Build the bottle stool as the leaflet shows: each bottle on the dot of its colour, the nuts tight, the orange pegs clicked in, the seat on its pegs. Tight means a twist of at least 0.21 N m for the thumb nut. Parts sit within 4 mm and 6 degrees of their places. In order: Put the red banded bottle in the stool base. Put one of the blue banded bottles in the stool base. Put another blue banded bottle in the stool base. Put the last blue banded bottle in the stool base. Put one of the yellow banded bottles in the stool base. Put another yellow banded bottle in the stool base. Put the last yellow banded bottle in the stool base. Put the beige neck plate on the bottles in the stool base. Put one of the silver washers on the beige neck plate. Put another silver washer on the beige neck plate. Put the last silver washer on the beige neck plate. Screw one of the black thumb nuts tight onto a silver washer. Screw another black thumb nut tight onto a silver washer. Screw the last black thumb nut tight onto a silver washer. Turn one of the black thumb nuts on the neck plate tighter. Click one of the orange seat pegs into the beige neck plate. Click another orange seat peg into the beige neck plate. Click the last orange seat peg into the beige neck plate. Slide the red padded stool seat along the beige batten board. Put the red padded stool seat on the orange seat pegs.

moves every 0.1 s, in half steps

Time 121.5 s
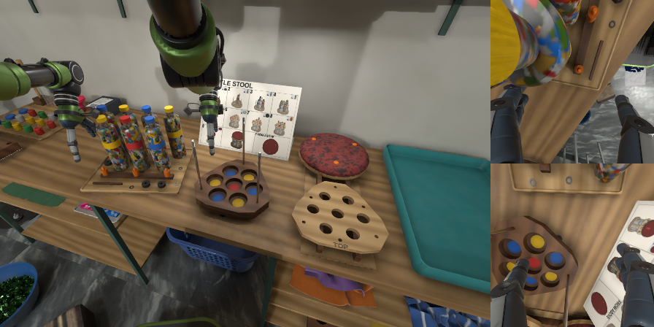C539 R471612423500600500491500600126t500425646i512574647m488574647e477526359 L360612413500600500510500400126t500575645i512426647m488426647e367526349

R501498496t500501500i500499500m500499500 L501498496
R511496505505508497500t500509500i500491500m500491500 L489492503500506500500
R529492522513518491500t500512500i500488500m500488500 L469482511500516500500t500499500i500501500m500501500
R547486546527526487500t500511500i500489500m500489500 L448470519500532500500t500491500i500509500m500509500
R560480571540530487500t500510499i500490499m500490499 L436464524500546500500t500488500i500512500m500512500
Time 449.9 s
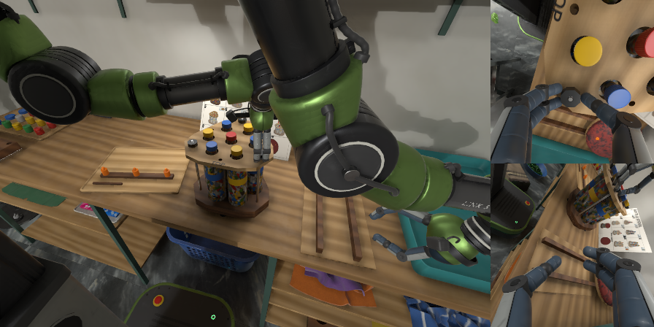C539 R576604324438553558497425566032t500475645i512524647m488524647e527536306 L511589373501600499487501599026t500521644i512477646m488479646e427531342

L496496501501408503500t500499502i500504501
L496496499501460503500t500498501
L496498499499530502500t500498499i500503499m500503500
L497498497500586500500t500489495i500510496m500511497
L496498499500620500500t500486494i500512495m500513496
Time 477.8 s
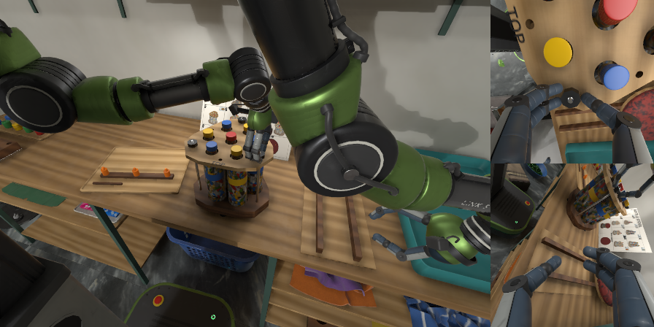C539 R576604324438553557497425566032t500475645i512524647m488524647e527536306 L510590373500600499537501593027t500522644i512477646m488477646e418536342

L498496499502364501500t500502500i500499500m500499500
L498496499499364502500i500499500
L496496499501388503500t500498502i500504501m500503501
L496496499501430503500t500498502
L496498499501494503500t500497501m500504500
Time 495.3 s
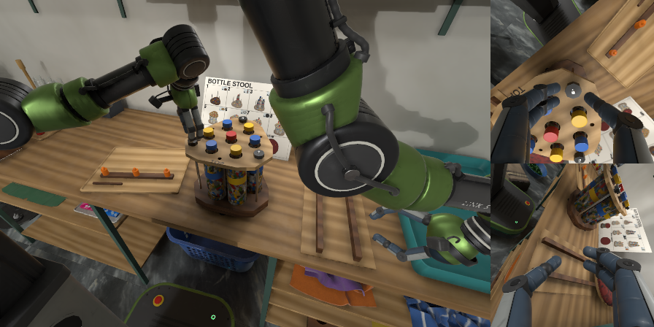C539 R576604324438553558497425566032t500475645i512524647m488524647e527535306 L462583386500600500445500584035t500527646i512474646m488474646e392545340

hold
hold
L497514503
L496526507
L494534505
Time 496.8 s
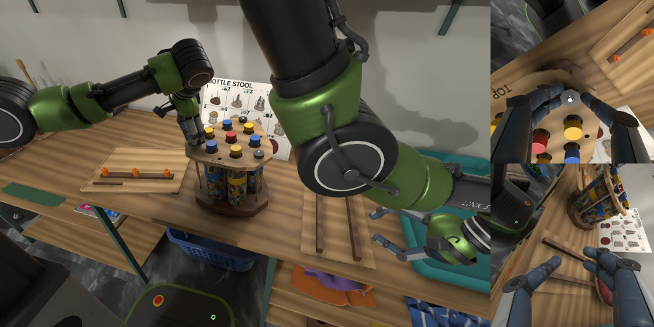C539 R576604324438553558497425566032t500475645i512524647m488524647e527535306 L461589387500600500436500577024t500520646i512480647m488479647e393545341

Lt500495500i500505500m500504500
Lt500499500i500501500m500501500
Lt500487495i500509497m500509497
Lt500475487i500519492m500519492
L498500499501504498500t500467481i500526488m500526489
L499498497501526498500t500469482m500526489
L501498498501552498500i500525489m500527489
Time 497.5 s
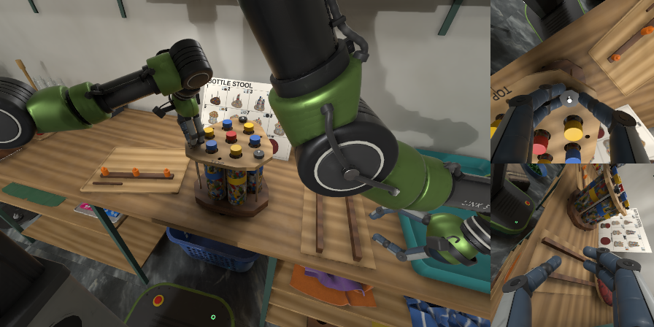C539 R576604324438553557497425566032t500475645i512524647m488524647e527535306 L461589387500600499439501579018t500516644i512482646m488480646e392545341

L501498498502572501500
L501498498502580501500
L501498498502582501500
L499496497501576498500
L499496497501554498500
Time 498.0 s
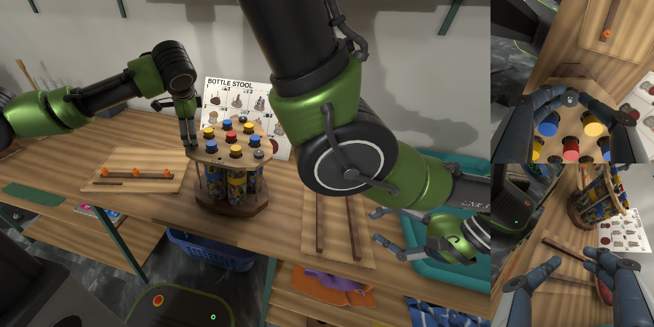C539 R576604324438553557497425566032t500475645i512524647m488524647e528535306 L462589388500600499491501600018t500517644i512482646m488480646e384546337

hold
hold
hold
hold
L499498496503528499500
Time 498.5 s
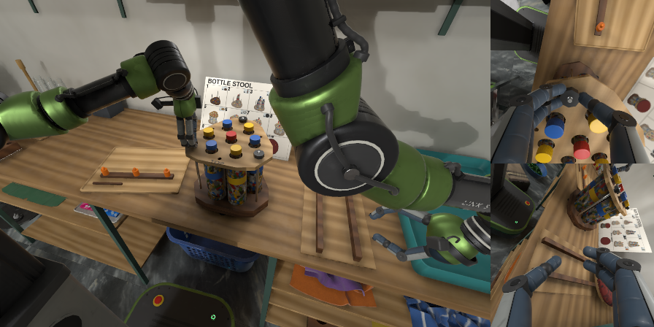C539 R576604324438553557497425566032t500475645i512524647m488524647e528535306 L462589388500600499503501600018t500517644i512483646m488480646e382546337

L499498496503554499500
L499498496500574500500
L499496496500580500500
L499498496501582498500
L497496495501576498500
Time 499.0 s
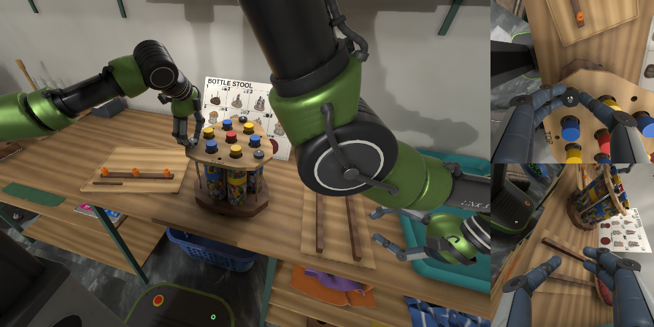C539 R576604324438553557497425566032t500475645i512524647m488524647e528535306 L462589388500600499550501586018t500517644i512483646m488481646e377546334

L497496495503554499500
hold
hold
hold
hold
Lt500476488i500518492m500520492
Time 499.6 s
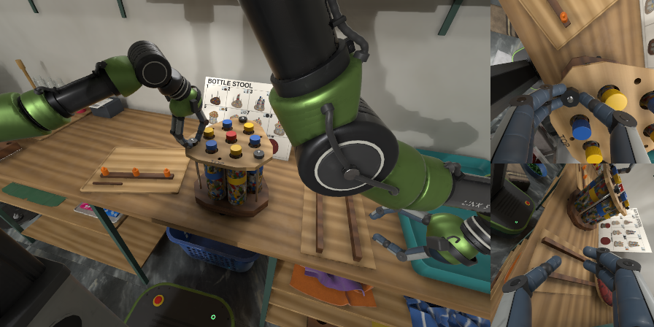C539 R576604324438553557497425566032t500475645i512524647m488524647e528535306 L462589388500600500569500573019t500518644i512483646m488481646e375546333

Lt500491497i500506498m500507498
Lt500501500i500499500m500499500
Lt500502500i500498500m500498500
Lt500502500i500497500m500497500
Lt500502499i500496500m500496500
Lt500502499m500497500
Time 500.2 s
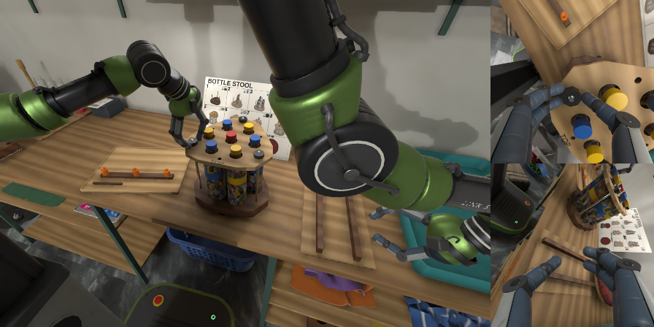C539 R576604324438553558497425566032t500475645i512524647m488524647e528535306 L462589387500600500569500572027t500523645i512479646m488477646e375546333

hold
L498500499500494500500
L496500499498460499500t500501501i500499500m500499500
L496500499498422499500t500502501i500498500
L496498499500394500500
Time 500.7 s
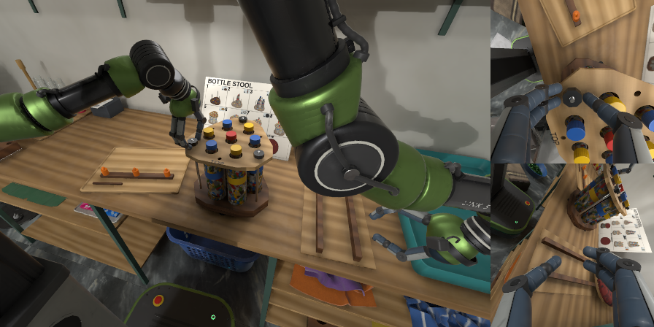C539 R576604324438553558497425566032t500475645i512524647m488524647e528535306 L462589387500600499546501589031t500525645i512476646m488476646e376546334

L498498499502382501500
L498498499502380501500t500501500m500499500
L498498499502380501500
L496498499500380500500
L496498499499386502500
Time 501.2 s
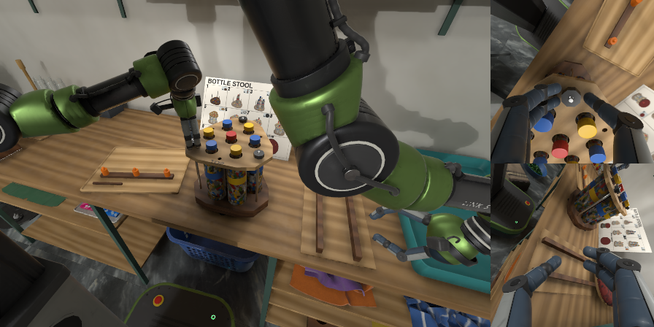C539 R576604324438553557497425566032t500475645i512524647m488524647e528535306 L462589387501600500458501591033t500526645i512476646m488475646e387546339

L496498499499420502500
L496498499499458502500
hold
Lt500497500i500503500m500504500
Lt500496500i500504500
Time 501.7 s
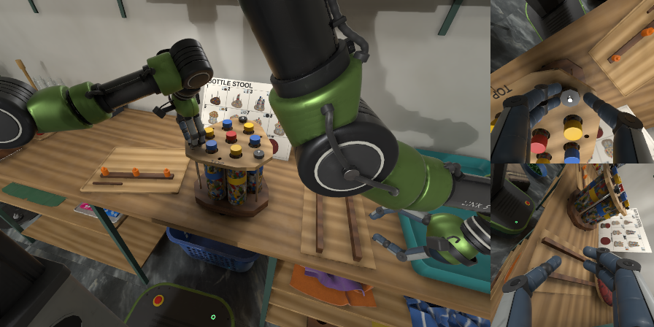C539 R576604324438553558497425566032t500475645i512524647m488524647e527536306 L461589387501600500436500576031t500525645i512477646m488476646e393545341

Lt500496500m500504500
Lt500496500i500504500m500504500
Lt500496500i500504500m500504500
Lt500496500i500504500m500501500
L498498499500504500500t500495499i500504499m500504499
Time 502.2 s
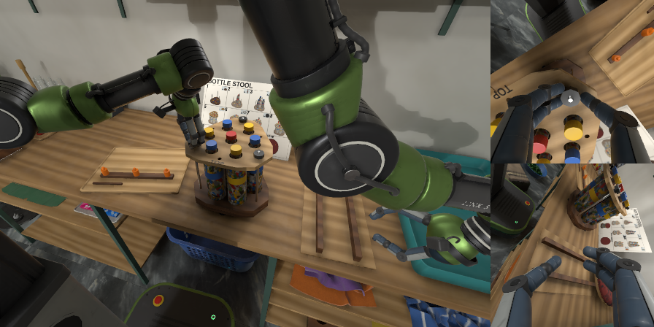C539 R576604324438553558497425566032t500475645i512524647m488524647e527535306 L461589387500600500436501577023t500520646i512480647m488479647e393545341

L498498499500528500500t500483492i500513495m500514495
L498500499500554500500t500472485i500522490m500523490
L498498499501572498500t500469483i500526489m500525489
L499498497503578499500i500526489m500525489
L497496497503580499500
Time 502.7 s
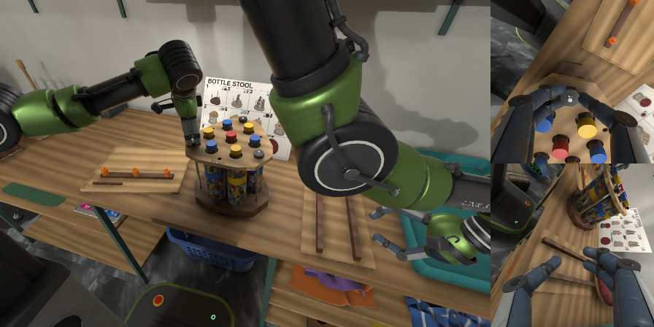C539 R576604324438553557497425566032t500475645i512524647m488524647e527536306 L462589388500600499474501597017t500517644i512482646m488482645e388546339

L497496497502576501500
L497496497502554501500i500525489
hold
L495496496501512498500
hold
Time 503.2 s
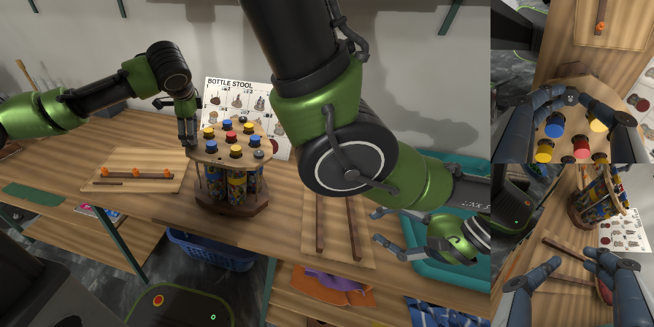C539 R576604324438553558497425566032t500475645i512524647m488524647e527536306 L462589388500600500503500600017t500517644i512482646m488483645e382546337

hold
hold
L495498496500528500500
L497498497500554500500
L497498497500574500500
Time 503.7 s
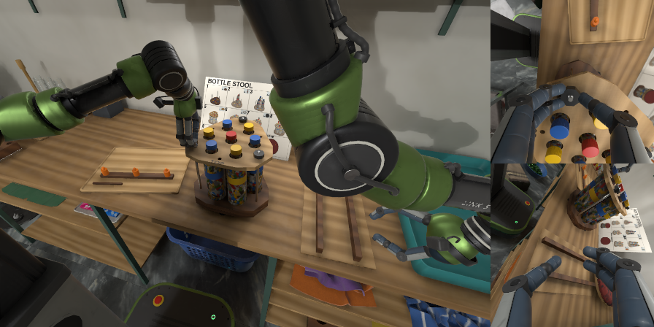C539 R576604324438553557497425566032t500475645i512524647m488524647e527536306 L462589388500600499522501598017t500517644i512482646m488483645e380546336

L495496496502576501500
L495496496503556499500
hold
hold
hold
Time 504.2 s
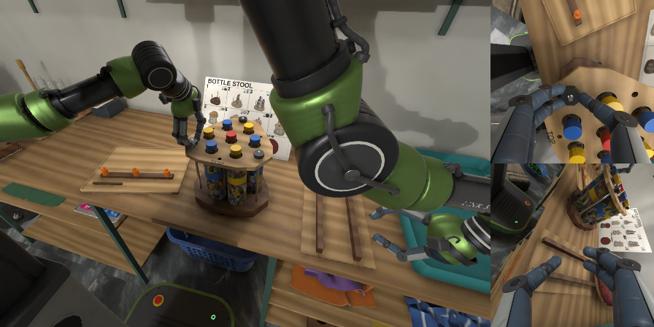C539 R576604324438553558497425566032t500475645i512524647m488524647e527536306 L463589387501600500549500587017t500517644i512482646m488484645e376546334

hold
L494498498500520500500
L494498498500538500500
L494496498500550500500
L494496498500550500500i500526488m500522491
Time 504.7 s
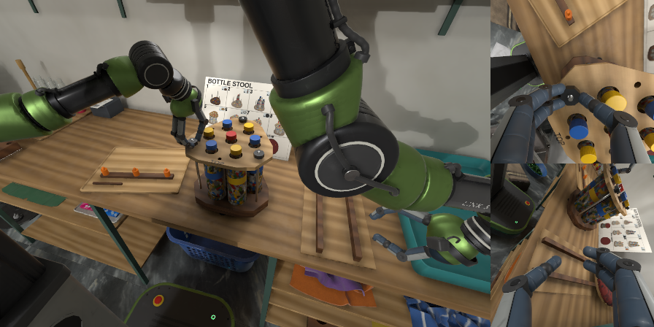C539 R576604324438553558497425566032t500475645i512524647m488524647e527536306 L463589387501600500565500576017t500517644i512482646m488484645e375546334

L494496498500536500500
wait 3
L492498500
hold
hold
Lt500485494i500514495m500511496
Lt500499500i500501500m500501500
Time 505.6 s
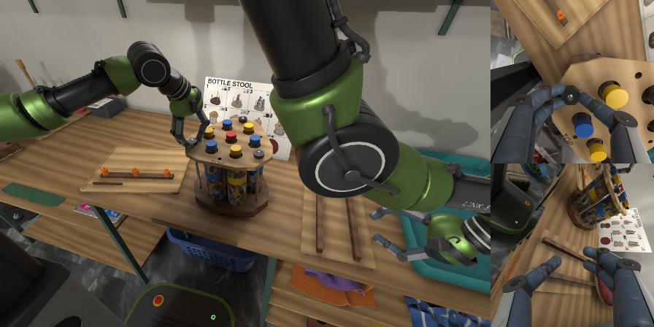C539 R576604324438553558497425566032t500475645i512524647m488524647e527536306 L463589387501600499573500568018t500518644i512481646m488484646e375546333

Lt500501500i500499500m500499500
Lt500502500i500498500m500497500
Lt500503500i500497500m500496500
Lt500504500i500496500m500493500
L496498499500502500500t500506500i500496500m500493500
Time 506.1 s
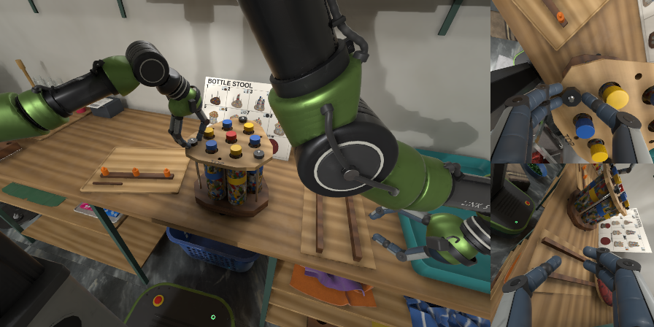C539 R576604324438553557497425566032t500475645i512524647m488524647e527535306 L462589388500600500574500567029t500523644i512477646m488478646e374546333

Lt500504501m500495500
Lm500498500
hold
hold
hold
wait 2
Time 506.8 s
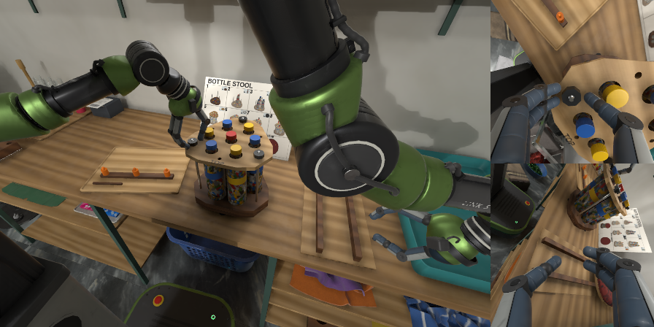C539 R576604324438553558497425566032t500475645i512524647m488524647e528535306 L462589387500600500574500567035t500526645i512475646m488474646e374546333

hold
L501480498500498500500t500501500i500499500
L506460495500492500500
L521454492500482500500
L536464486500470500500
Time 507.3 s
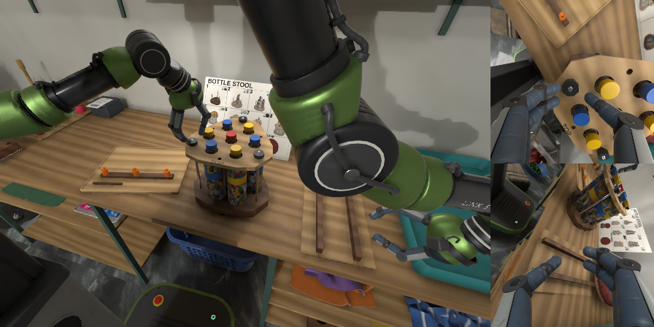C539 R576604324438553558497425566032t500475645i512524647m488524647e528535306 L464583387500600500570500572036t500527645i512474646m488474646e376546334

L546478485500462500500
L551490482500456500500
L551496482500454500500
L551498482500454500500
L551498482500454500500
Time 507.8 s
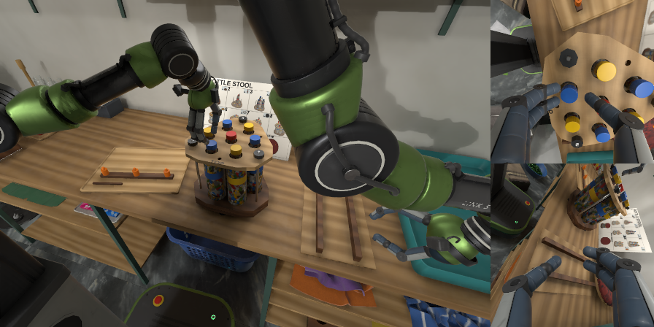C539 R576604324438553557497425566032t500475645i512524647m488524647e528535306 L476582383500600500542500591036t500527645i512474646m488474646e388546338

L551498482500454500500
L551498482500454500500
L551498482500454500500
L551498482500454500500
L550496482500454500500
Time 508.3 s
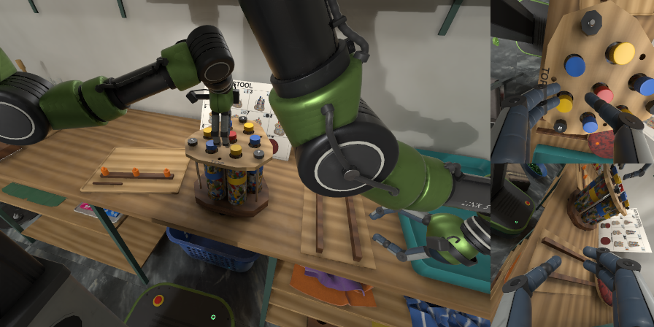C539 R576604324438553557497425566032t500475645i512524647m488524647e527536306 L488582380500600500508500600036t500527645i512474646m488474646e402543341

L550496482500454500500
L550498482500454500500
L551498482500454500500
L551498482500454500500
L553496483500454500500
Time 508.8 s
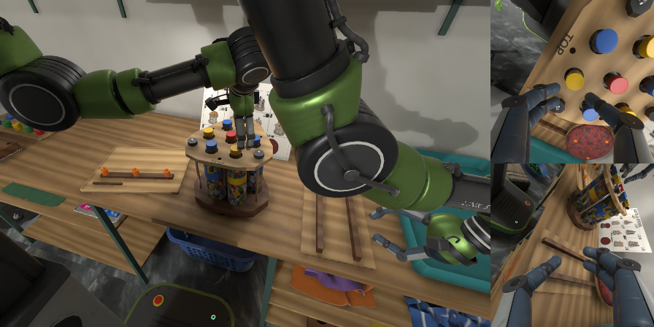C539 R576604324438553557497425566032t500475645i512524647m488524647e527536306 L500582376500600500473500596036t500527645i512474646m488474646e418536342

L551498482500454500500
L547500483500458500500
L540504485500464500500
L524504489500478500500
hold
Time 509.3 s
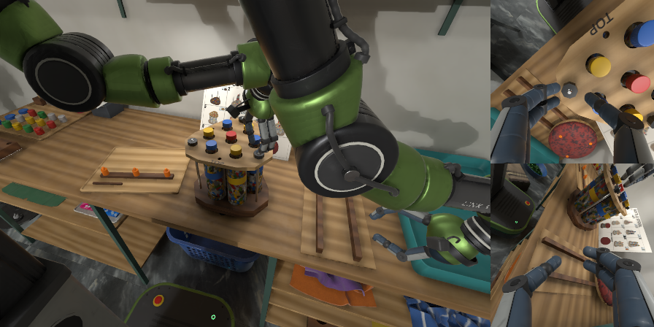C539 R576604324438553557497425566032t500475645i512524647m488524647e527536306 L509582373500600500449500586036t500527645i512474646m488474646e432528343

hold
hold
hold
L498498499
hold
hold
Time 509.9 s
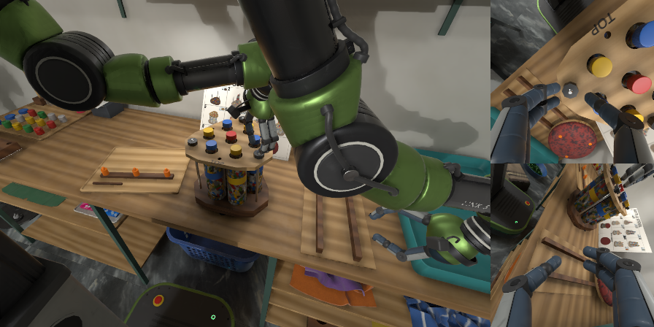C539 R576604324438553558497425566032t500475645i512524647m488524647e527536306 L509582373500600500448500586036t500527645i512474646m488474646e432527343

hold
L501514498
L503528499
L503536499
L500532500
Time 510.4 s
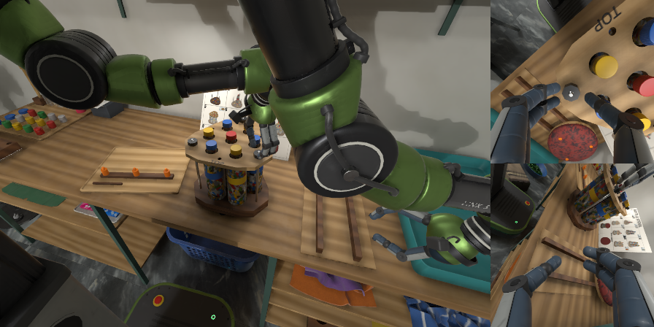C539 R576604324438553558497425566032t500475645i512524647m488524647e527536306 L510586373500600500448500586036t500527645i512474646m488474646e433526344

L498520499
hold
hold
Lt500496500i500504500m500504500
Lt500495500i500505500m500505500
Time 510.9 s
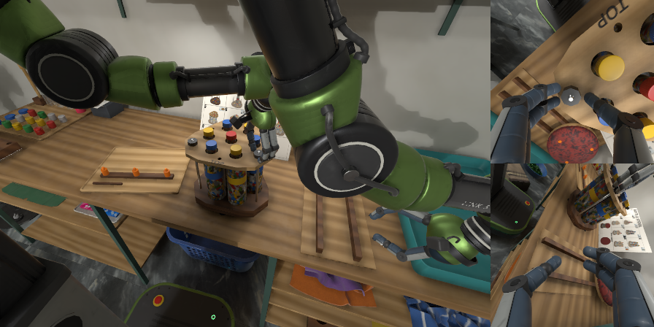C539 R576604324438553558497425566032t500475645i512524647m488524647e527536306 L510589373500600500448500586033t500526645i512476646m488476646e434526344

Lt500495500
Lt500495500i500505500m500505500
Lt500495500i500505500m500505500
Lt500495500m500505500
L496500499500502500500t500501500i500499500m500502500
L496500499500520500500t500487495i500510497m500509497
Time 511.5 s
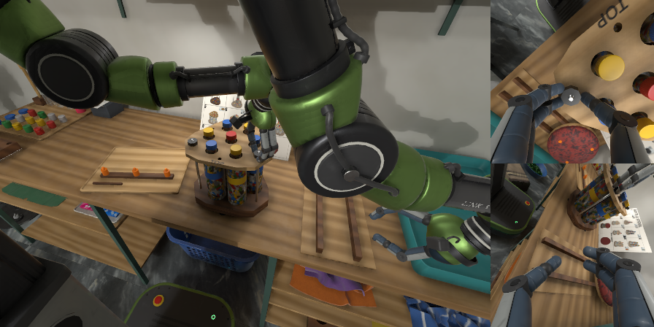C539 R576604324438553558497425566032t500475645i512524647m488524647e527536306 L510589373500600500449500586023t500521646i512480647m488481647e434526344

L496500499500540500500t500475488i500520492m500518492
L498498499501556498500t500467481i500527488m500526488
L497498497501558498500i500527488m500524489
L497496497503542499500t500470483i500528487m500524489
Lt500471484
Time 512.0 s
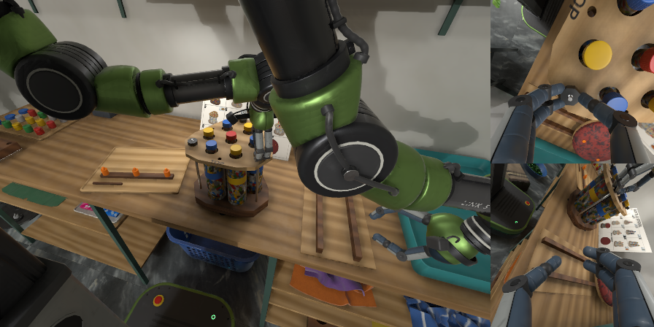C539 R576604324438553557497425566032t500475645i512524647m488524647e527536306 L510589373501600500481500598017t500517644i512481646m488484646e428531342

hold
L495496496500504500500
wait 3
Lt500485494i500515495m500512496
Lt500501500i500501500m500501500
Lt500501500i500499500m500499500
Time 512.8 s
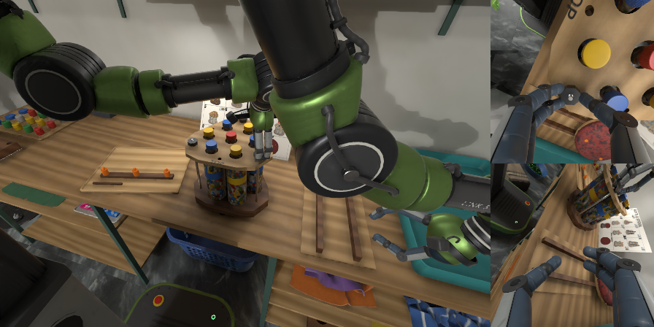C539 R576604324438553558497425566032t500475645i512524647m488524647e527536306 L511589373501600500483500599020t500519644i512480647m488484646e427531342

Lt500502500i500498500m500497500
Lt500502500i500497500m500496500
Lt500504500i500496500m500493500
Lt500506501m500493500
Lm500493500
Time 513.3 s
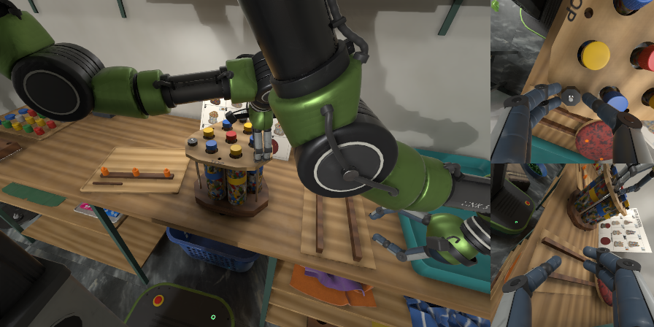C539 R576604324438553558497425566032t500475645i512524647m488524647e527536306 L510589373501600500483500599032t500524645i512475647m488476646e427531342

Lt500503501m500497500
hold
Lm500501500
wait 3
L496476499t500498499i500502499m500501500
L494456498t500489497i500509498m500507499
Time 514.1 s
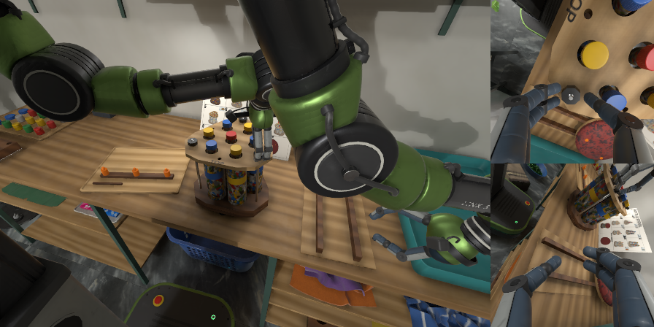C539 R576604324438553558497425566032t500475645i512524647m488524647e527536306 L510587373501600500484500599033t500525645i512476646m488475646e427531342

L487442502t500496499i500503499m500502500
L474446509t500488497i500510498m500509498
L452460519t500504502i500497501m500499501
L430476529497500501500t500505502
L407490538
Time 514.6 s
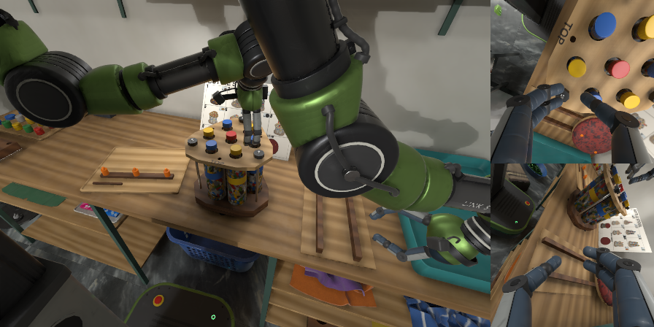C539 R576604324438553558497425566032t500475645i512524647m488524647e527536306 L501578377501600499484501599026t500522645i512479646m488478647e421535343

L391496548498502499500
L382500551498502499500
L380500551
L378500550497502501500
L380500551
